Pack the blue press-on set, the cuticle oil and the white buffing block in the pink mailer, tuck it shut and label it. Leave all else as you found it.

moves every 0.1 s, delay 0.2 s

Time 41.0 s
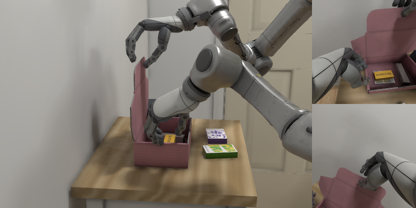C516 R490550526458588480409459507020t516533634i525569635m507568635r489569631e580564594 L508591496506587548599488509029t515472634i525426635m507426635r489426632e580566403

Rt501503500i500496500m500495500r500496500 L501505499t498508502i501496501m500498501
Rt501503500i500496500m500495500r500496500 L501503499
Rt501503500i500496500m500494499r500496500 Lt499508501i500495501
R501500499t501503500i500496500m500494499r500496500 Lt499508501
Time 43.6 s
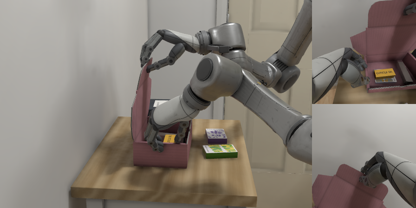C516 R495554526427566484432427504000t517543633i525559635m506555635r488554631e602573593 L508594496505587549599489509029t515471634i525425635m507427635r489426632e581567403

R495516500502500514500t501524489 Li499496501
R492518501501500510500t500523489e515508483 Li499497501
R490519501500499507500t500522490i499480491m499489495r500492496e507505489
R490519501500499504500t499521491 Li499498501
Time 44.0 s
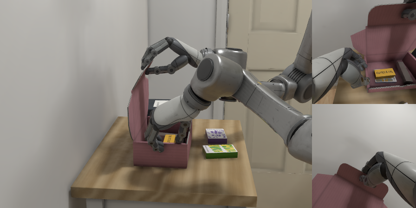C516 R495556526413548486451413501000t518546632i522560635m506557636r489555632e615580584 L508594496505587549599489509030t515472634i525424636m507427635r489426632e581567403

R492517500500500503500t499522490i498482492
R494515500t500525489i494487494m500491496r500493497 Li499497501
R495515500499500501500t500527488i494489495m501492496r500494497
R495514501t500527488
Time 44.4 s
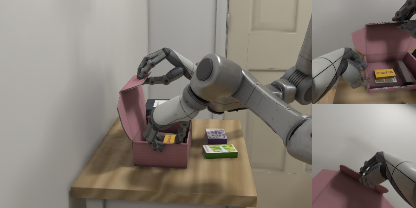C516 R492562527410542486458409500000t517542634i527555634m505555635r489554631e617581582 L508594496505587549599489509030t515472634i525426636m507427635r489426632e581567403

R494515501t500527488 Li499497500
R495514500t500527487
Rt500527488m498488495 Li499498500
Rt503528487i498486494r501494498
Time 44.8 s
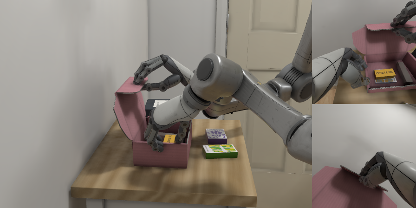C516 R490566527409540486460408500000t517541634i523556634m508558636r488557632e614579585 L508594496505587549599489509030t515472634i525425636m507427635r489426632e581567403

Rt503528486i498486493
Rt503528487m499488494
R501503500t501515495i500492497m500493497r500497499 Li499499501
R504497500498500495500t500499500i501500500m500499500r499500500e512507486
R506492499498500494500m500501500e516509478 L501497499
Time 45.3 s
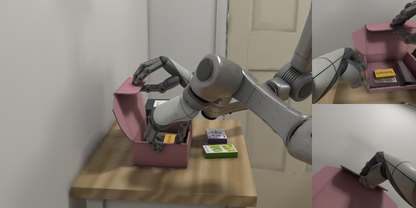C516 R489567527409539486461408499000t517542634i522557634m507559636r489558632e613579586 L508594496505587549599489509030t515473634i525425635m507427635r489426632e581567403

R507487499498501495500i499501500r500501500e515509476 L502486499
R507484500498501496500t500500499m500502500r500502500e510506480 L496476492503500500500i500499500
R507483500499501496500t500499500i500501500m500502500r500502500e505504487 L487475477509500503500i501501499
R510484499499501495500t499495500i500505500m500505500r500506500e502501497 L481478466514500505500
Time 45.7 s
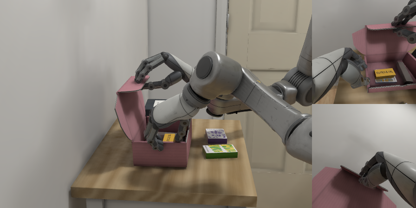C516 R491564526411544486456410500003t517540634i523558635m507560636r488558632e618582580 L508592496506587549599489509031t515473634i524425636m507427635r489426632e580566403

R517487497499501494500t499492500i501509500m500509499r500509499e502499505 L479480462517500506500i500501499
R522489497499501493500t498489500i501512500m500511499r501509499e503497510 L476480467517500506500i500501500
R524490497499501492500i501510501m500509500r501510500e503496512 L471480475516499506500
R524491497499500492500m500505500e502496511 L467481489515499506500
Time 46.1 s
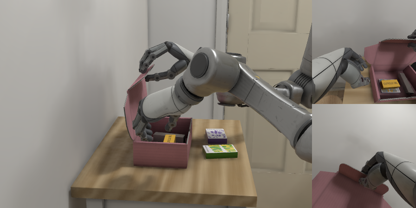C516 R496558526414550486449414502012t516536634i523563635m507565636r488564632e621582578 L500582485501577563599493507030t515473634i525426635m507427635r489426632e584563391

R524492497499500492500i501503500e502497509 L463484505513499505500
R522492510496500491500e504495516 L470489512509499503500
R519492531491499490500e510488532 L485494509504499502500
R517492546487499489500e515480545
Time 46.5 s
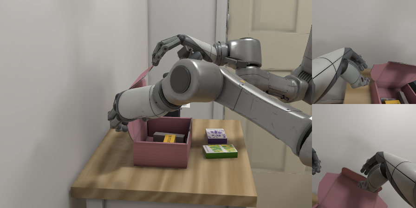C516 R506555525421559485440420504029t515528634i524573636m507574635r489574632e622581583 L486574480495562578600499507030t515473634i525427636m507427635r489426632e582561388

R516490551486499489500e517474550
R515491550486499488500e518469549
R512494548486499488500e519466548
R507498543486500488500e517465543
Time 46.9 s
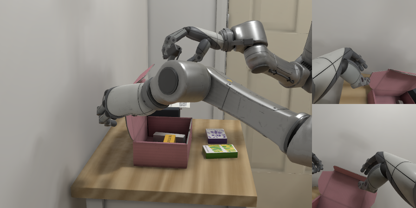C516 R513552538430567475429430513030t515528634i525573635m507574635r489574632e629573599 L482572482494559581600500507030t515473634i525427636m507427635r489425632e580561391

R501502538486500488500
R495507533486499488500
R489511528486499489500
R483516522486500489500
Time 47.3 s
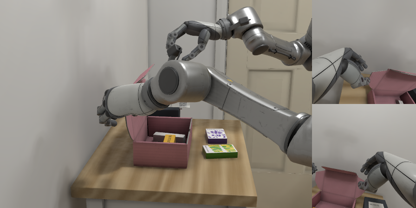C516 R517551558444571457417451526030t515527634i525573635m507574635r489574632e636558618 L482572483494559580600500507030t515473634i525427636m507427635r489425632e580561391

R478520518486500488500
R474523514486499488500
R471526511486499488500
R469527509486499489500
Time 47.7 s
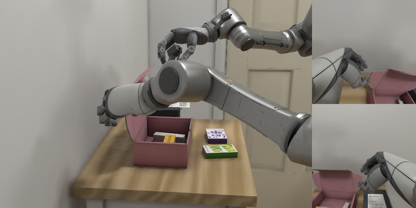C516 R510558568457569441410472533030t515527634i525573635m507574635r489574632e633548627 L482572483494559580600500507030t515473634i525427636m507427635r489425632e580561391

R468528508487499489500
R475522507490500491500
R489510504495500495500
hold
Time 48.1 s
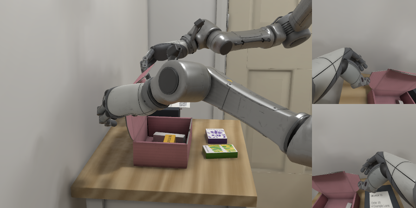C516 R498569572470561427406494534030t515527634i525573635m507574635r489574632e620542632 L482572483494559580600500507030t515473634i525427636m507427635r489425632e580561391

hold
R501499498
hold
R500500497i500499500m500498500r500497500 L500500501t500498500i500502500m500502500r500502500
